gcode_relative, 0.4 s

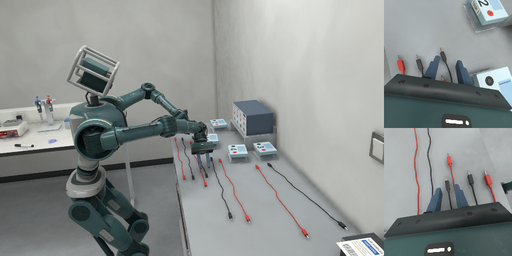R 522 -94 47, -1 -71 -71, -100 1 1, 30. L 523 363 53, 36 60 -71, 86 -51 1, 40. Base. Camera 314 -1483 765, 11 93 -34, 99 -14 -6

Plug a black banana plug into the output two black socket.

T1 G91 G1 X3.4 Y2.8 Z-19.1 A0.0 B0.0 C0.0 S9.3
T2 G91 G1 X0.0 Y0.0 Z0.0 A0.0 B0.0 C0.0 S39.2
